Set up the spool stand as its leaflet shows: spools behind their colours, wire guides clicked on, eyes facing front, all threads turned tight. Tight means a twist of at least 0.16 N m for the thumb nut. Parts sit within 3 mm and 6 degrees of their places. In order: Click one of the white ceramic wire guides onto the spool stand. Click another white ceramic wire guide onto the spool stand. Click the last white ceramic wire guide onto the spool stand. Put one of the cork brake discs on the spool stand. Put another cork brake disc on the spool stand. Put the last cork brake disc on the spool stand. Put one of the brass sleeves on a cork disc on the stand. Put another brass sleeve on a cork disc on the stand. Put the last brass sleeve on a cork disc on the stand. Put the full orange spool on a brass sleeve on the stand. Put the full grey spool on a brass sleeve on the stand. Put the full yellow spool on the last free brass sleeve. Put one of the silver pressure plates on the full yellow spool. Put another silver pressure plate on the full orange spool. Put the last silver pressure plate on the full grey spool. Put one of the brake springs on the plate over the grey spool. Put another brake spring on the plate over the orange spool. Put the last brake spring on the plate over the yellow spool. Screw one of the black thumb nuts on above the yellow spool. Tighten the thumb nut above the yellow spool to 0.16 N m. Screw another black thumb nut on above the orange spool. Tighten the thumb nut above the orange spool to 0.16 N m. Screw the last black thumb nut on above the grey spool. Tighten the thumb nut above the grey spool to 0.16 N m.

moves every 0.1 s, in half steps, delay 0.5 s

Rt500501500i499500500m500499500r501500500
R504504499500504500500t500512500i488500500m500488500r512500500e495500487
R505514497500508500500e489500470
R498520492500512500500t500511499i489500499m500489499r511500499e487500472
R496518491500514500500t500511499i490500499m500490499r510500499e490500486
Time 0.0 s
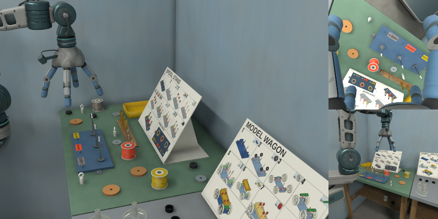C522 R420601542500600500491500600160t500407658i593500658m500593658r407500658e350544543

R501518494500514498500t500512500i489500500m500489500r511500500e495500495
R503520493500514500500t500512500i488500500m500488500r512500500
R503536487500530500500t500513500i488500500m500488500r512500500
R506560480500554500500t500512500i488500500m500488500r512500500
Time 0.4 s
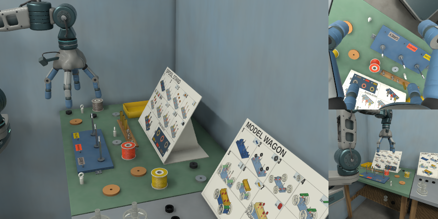C522 R420603541500600500495500600145t500418658i582500658m500582658r418500658e349544540

R507574476500572500500t500512500i488500500m500488500r512500500
R507572476500578498500t500512500i488500500m500488500r512500500
R505568478500578498500t500512500i488500500m500488500r512500500
R505564478500578500500t500512500i488500500m500488500r512500500
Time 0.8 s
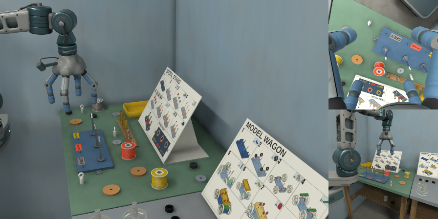C522 R420607539500600500507500600118t500433657i570500658m500570658r430500658e348544538

R505562478500578500500t500512500i488500500m500488500r512500500
R506564480500578500500t500512500i488500500m500488500r512500500
R506564480498578500500t500512500i487500500m500487500r513500500
R505568478498578500500t500505500i487500500m500487500r513500500
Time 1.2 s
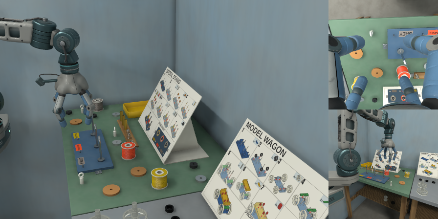C522 R422622534500600500556500583088t500449657i555500658m500555658r445500658e350545538

R507574476500578498500t500504500i494500500m500494500r506500500
R505580476500576498500t500502500i495500500m500495500r505500500
R504578481500562498500t500507498i492500497m500492497r508500497
R504568489500542498500t500501499i497500499m500497499r503500499
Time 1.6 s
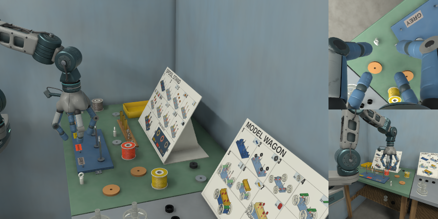C522 R423636530500600500592500539058t500464658i541500658m500541658r459500658e355545538

R501544494500522498500t500499500
R500518498500508500500i502500501m500502501r498500501
Rt500499501
hold
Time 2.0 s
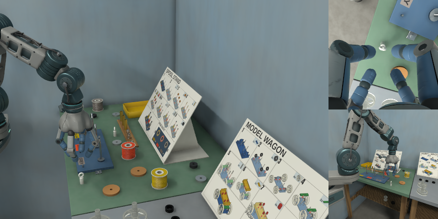C522 R424652525499600500599501484042t500470657i531500658m500531658r469500658e364547538

R500500500
R500512500
R500530500500502500500
R502546500500504500500
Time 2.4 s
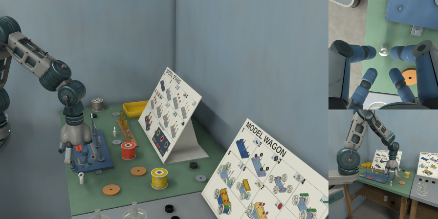C522 R424660524500600500595500470039t500471657i529500657m500529657r471500657e370549536

R502556501500504498500
R502552501
R500542500
R498526500
R498510500
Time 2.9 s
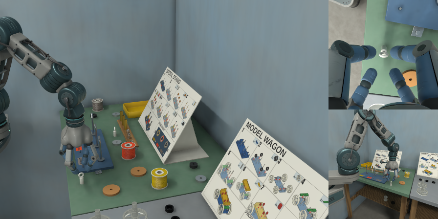C522 R424663524500600500595500469040t500470658i529500657m500529657r471500657e372550536

hold
hold
Rt500501500
Rt500512500i489500500m500489500r511500500
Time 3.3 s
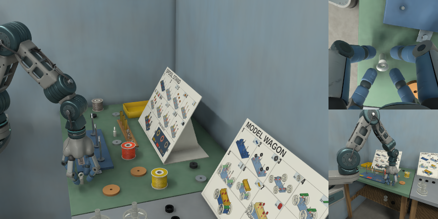C522 R425673524500600500595500468040t500470658i529500657m500529657r471500657e379554535

R500498500
Rt500513500i488500500m500488500r512500500
R500494500t500506500i490500500m500490500r510500500
R500476502500488500500t500505500i495500500m500495500r505500500
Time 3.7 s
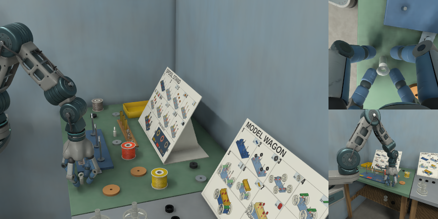C522 R425675524500600500595500468040t500470658i529500657m500529657r471500657e379554535

R499460506500472500500t500501500
R497458521500450500500t500507496i493500495m500492495r508500495
R494468534500432500500t500512493i484500490m500484490r516500490e471488507
R494478543500422500500t500514492i480500488m500480488r520500488
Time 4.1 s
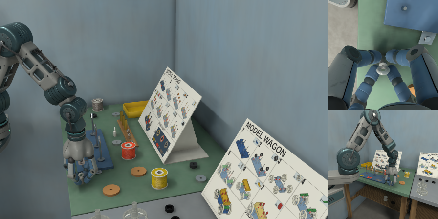C522 R425674524500600500595500468015t500484658i518500657m500518657r482500657e379554535

R493486541500420500500m500479487r520500488
R494492543502418500500
R494494545502420501500
R493492547502420500500t500514492m500480488
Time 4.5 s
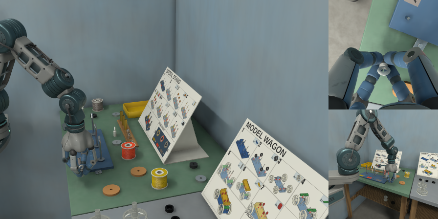C522 R424667527501600500600499494009t500487657i514500657m500515657r486500657e374551536

R493494549502424500500
R493508539500440500500
R496522526500458500500
R497518513500478500500
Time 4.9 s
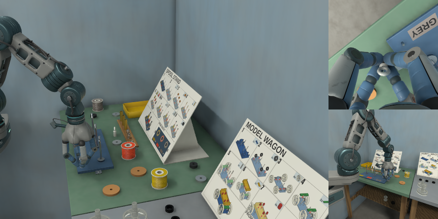C522 R423664536501600501586499551008t500487657i514500656m500514656r486500656e370550538

hold
hold
R500500500
hold
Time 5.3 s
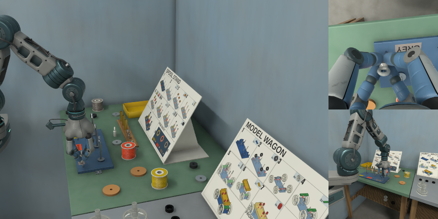C522 R421665545500600501552499585008t500487657i514500656m500514656r486500656e369549541

R500504500
R500510500501500498500
R500512498
R500512498
R500510500
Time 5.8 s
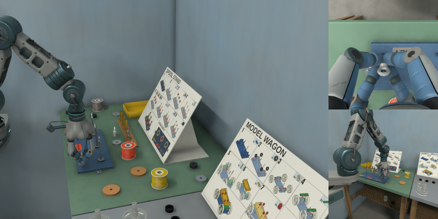C522 R421666546500600502546499589008t500487657i514500656m500514656r486500656e370550541

R502510500
R500512500
R500512500
R500512500
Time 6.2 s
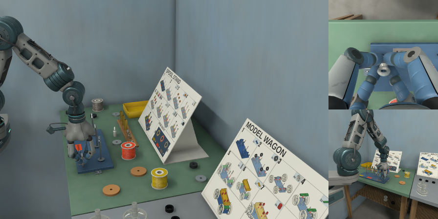C522 R421668546501600502546498589008t500487657i514500656m500514656r486500656e371550541

R500510500
R500514500
R500516500
R500516500
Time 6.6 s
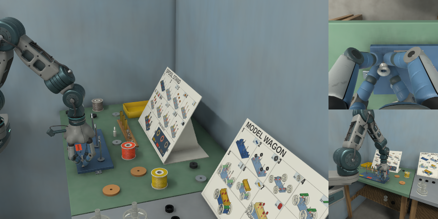C522 R421671546501600502546497589008t500487657i514500656m500514656r486500656e373551541

hold
R500510500
R500506500
R500500500
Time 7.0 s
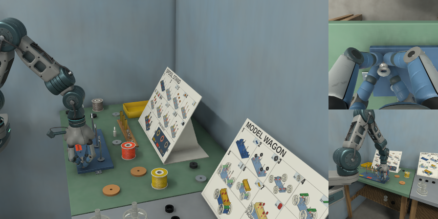C522 R421672546502600502546497588008t500487656i513500656m500514656r487500656e374552541

R500496500i480500488
hold
hold
Rt500510495i485500492m500484492r515500492
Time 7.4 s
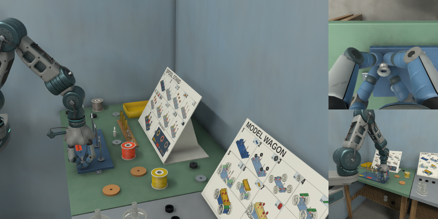C522 R421672546502600502546497588008t500487656i513500656m500514656r487500656e374552541

Rt500504498i495500497m500495497r505500497
Rt500499500i501500500m500501500r499500500
Rt500497500i503500500m500503500r497500500
Rt500495500i505500500m500505500r495500500
Rt500485500i515500500m500515500r485500500
Ri512500500m500512500r488500500
Rt500491500
Ri503500500m500502500r497500500
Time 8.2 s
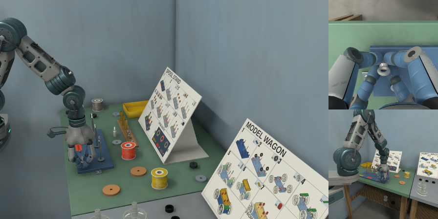C522 R421672546501600502546497589010t500486657i515500657m500515657r485500657e374551541

Ri501500501r499500501
Ri501500501
hold
R500494500
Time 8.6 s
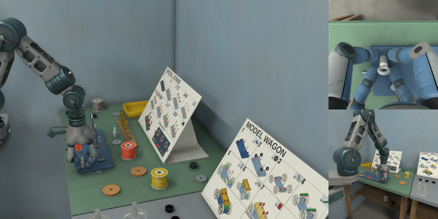C522 R421671546501600502546497589035t500473657i526500657m500527657r474500657e374551541

R500470500
R499442502
R496422511
R494416528
R487426565
R478440598499498502500
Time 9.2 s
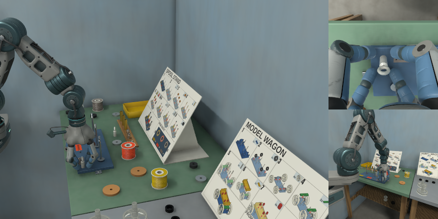C522 R421671546501600502546497589040t500470657i530500658m500529657r471500658e373551541

R474456617
R474468623
R474476625500498502500
R472480626
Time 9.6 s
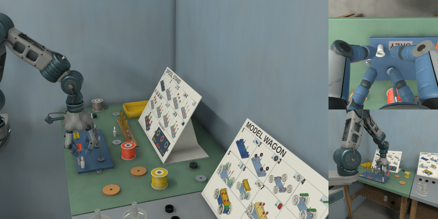C522 R421656548502600502547497588040t500470657i530500658m500529657r471500658e363547542

R472484626
R472488626500498502500
R475494627500496502500
R475498627e524506560
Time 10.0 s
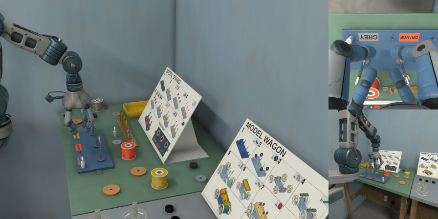C522 R416646571501600501546498589040t500470657i530500658m500529657r471500658e356545549

R472504626500498500500
R472508624500498500500
R472514626
R474518625500498500500
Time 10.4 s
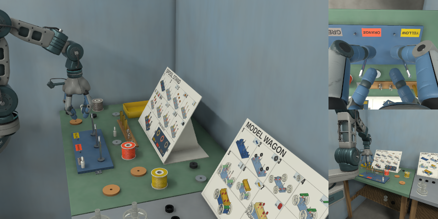C522 R410642598501600501545499589040t500470657i530500658m500529657r471500658e357544560

R474520623
R474522623502498500500
R473526621
R475530621502498500500
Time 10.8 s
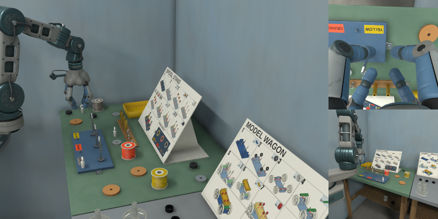C522 R404643624500600500544500590040t500470657i530500658m500529657r471500658e362546575

R475536619
R475540613
R481540587
R489538556
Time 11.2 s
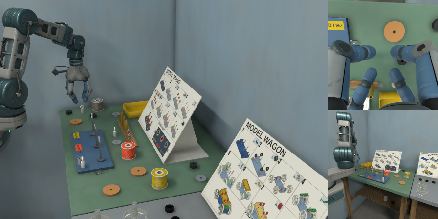C522 R398647651500600500542500591040t500470657i530500658m500529657r471500658e365550595

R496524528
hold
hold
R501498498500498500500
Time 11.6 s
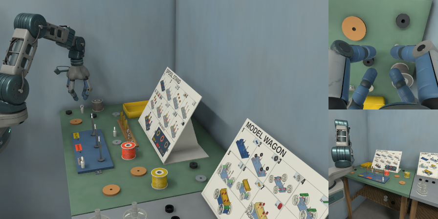C522 R393654676500600499542501591040t500470657i530500658m500529657r471500658e366558617

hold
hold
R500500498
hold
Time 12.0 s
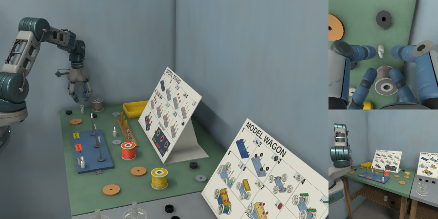C522 R391660684500600500542500591040t500470657i530500658m500529657r471500658e366563624

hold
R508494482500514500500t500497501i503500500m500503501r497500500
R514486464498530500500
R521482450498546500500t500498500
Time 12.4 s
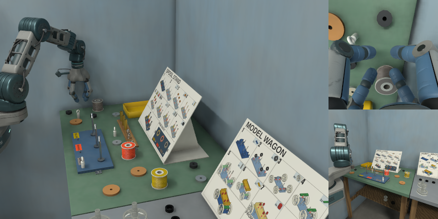C522 R391659684500600500541500591040t500470657i530500658m500529657r471500658e366563624

R521488450498554499500
R517506459498544499500m500501500
R510520473498530500500
R505518486
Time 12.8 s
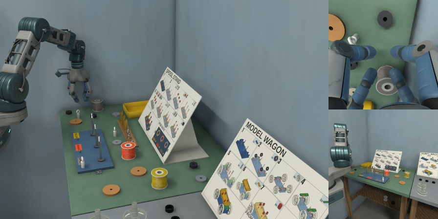C522 R392659683500600500544500590041t500470657i530500658m500529657r470500658e366562623

R501508496500504500500
hold
hold
R487512499
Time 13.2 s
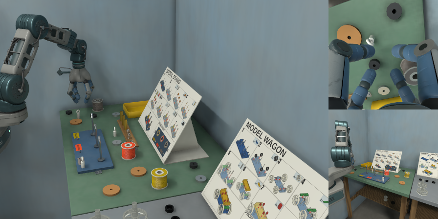C522 R396657673500600499571501570045t500468657i532500658m500532658r468500658e367558617

R475524498500502500500
R473528498
R481530498
R489538498
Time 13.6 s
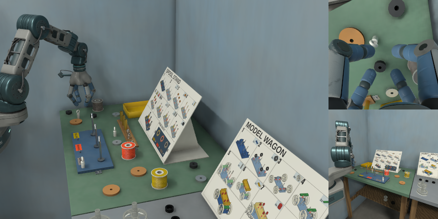C522 R396660671500600498576501565045t500468657i533500658m500532658r468500658e368559617

R496544499
R500542500
R500534500
R500518500
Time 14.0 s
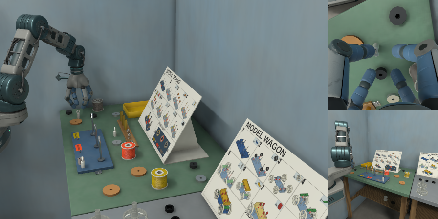C522 R392664671500600498577501564046t500468657i533500658m500532658r468500658e367559618

R500504500500500500500
R500500498
hold
Rt500506500i494500500m500493500r507500500
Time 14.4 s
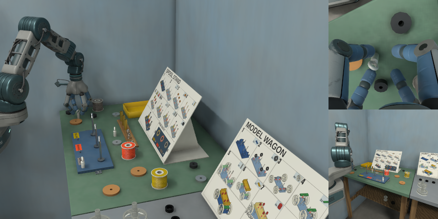C522 R391672671500600498577501564046t500468657i533500658m500532658r468500658e368562621

Rt500512500i488500500m500487500r513500500
Rt500512500i488500500m500487500r513500500
Rt500502499i496500498m500496498r504500498
Rt500505498i491500496m500491496r509500496
Rt500509495i486500493m500486493r515500492
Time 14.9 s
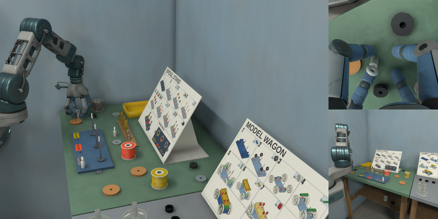C522 R391675671500600498577501564045t500468657i532500658m500532658r468500658e368563622

Rt500512495i484500493m500484492r517500492
Rr515500493
hold
Rm500494497
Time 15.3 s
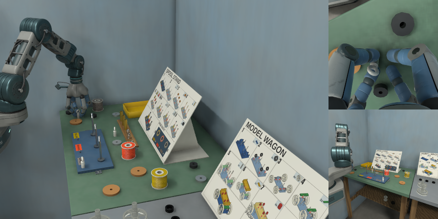C522 R391675671500600498577501564024t500477657i522500657m500520657r479500657e368563622

hold
hold
hold
hold
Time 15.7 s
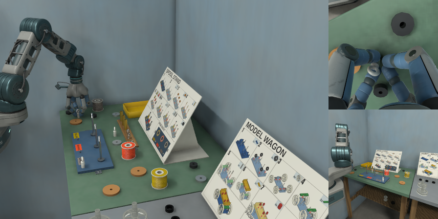C522 R391675671500600498577501564011t500480656i511500652m500510652r482500656e368563622

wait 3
R500498500
R500496500
R500494500r514499493
R500492502r514499493
R502494516r514499493
R503496528r514498493
R501502522r514498493
R502506508r514498493
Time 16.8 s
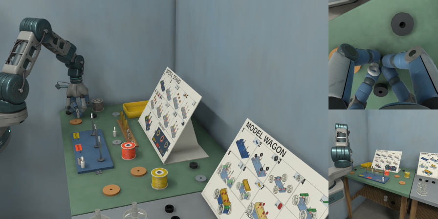C522 R391674671500600498577501564011t500480656i511500652m500510652r482500656e368563622

R502506500r514498493
R500508498r514498493
Rr514498493
Rr514498493
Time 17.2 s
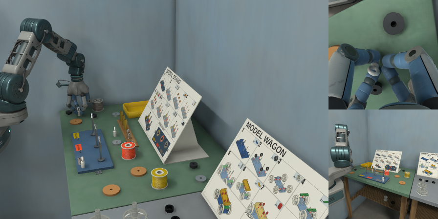C522 R391673674500600498577502564011t500480656i511500652m500510652r482500656e368563623

Rr514498493
Rr514498493
Rt500508497i496500498m500496498r510498495
Rt500503499i499500499m500499499r504499498
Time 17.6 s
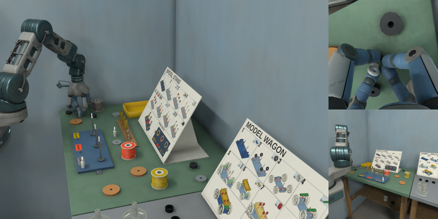C522 R391675675500600498577501564011t500480656i511500652m500510652r482500656e368564625

R500498500t500499500i501500500m500501500r499500500
Rt500497500i503500500m500503500r497500500
Rt500495500i505500500m500505500r496500500
Rt500489500i514500503m500515503r488500500
Rt500490501i515500504m500516504
